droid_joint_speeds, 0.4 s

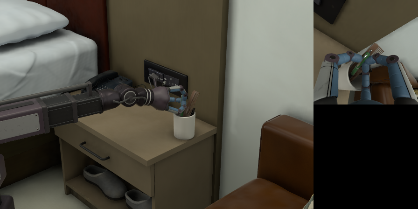R joints 58 78 70 -7 -17 77, 474 -706 631, 47 -83 -29, -77 -55 33, 5, tips 0 -18 132, 5 4 132, -6 3 132. Torso joints 223. Camera -1244 -699 1431, 90 5 -43, 5 -100 -1

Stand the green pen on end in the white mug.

[0.00, 0.000, 0.000, 0.00, 0.00, 0.00, 0.93, 0.000, -0.017, 0.003, 0.019, 0.013, 0.008, -0.020, 0.011, 0.008, 0.000]
